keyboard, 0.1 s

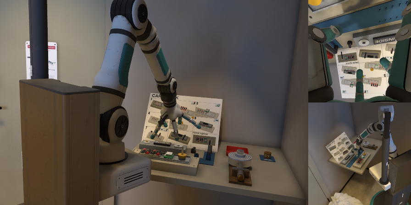R 115 378 1327, 21 89 39, -14 -37 92, 104, tips 0 -64 147, 110 -36 132, 34 47 147, -34 47 147, -113 -36 129. Base. Camera 528, 1 19 98, 100 -5 0

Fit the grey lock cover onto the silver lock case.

> a4 f7 w12 k1 e2 j1 x8 thumb 0 3 0
